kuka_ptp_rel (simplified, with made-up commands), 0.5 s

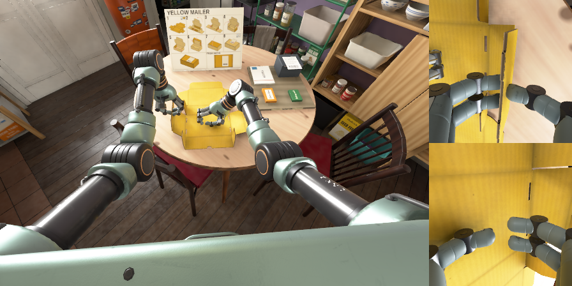R joints 45 -9 44 34 -84 -85, 629 9 782, 1 65 -76, 0 76 65, 13, tips 0 -14 127, 12 15 130, -12 15 130. L joints 49 -9 59 2 -108 -83, 634 129 851, 0 -13 -99, 1 99 -13, 0, tips 0 14 130, 12 -3 130, -12 -3 130. Torso joints 647. Base. Camera 117 -4 1395, 55 -4 -84, -8 -100 0

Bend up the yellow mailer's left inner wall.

R: PTP_REL {A1 -0.07, A2 -0.02, A3 0.15, A4 -0.04, A5 -0.05, A6 0.05}
R: GRIP(25.5)
L: PTP_REL {A1 0.34, A2 0.08, A3 -0.62, A4 0.37, A5 -0.10, A6 0.11}
L: GRIP(22.5)
L: SET_thumb({thumb_x 0.0, thumb_y 15.3, thumb_z 2.1})
L: SET_index({index_x 0.0, index_y -17.6, index_z 1.8})
L: SET_middle({middle_x 0.0, middle_y -16.5, middle_z 1.8})
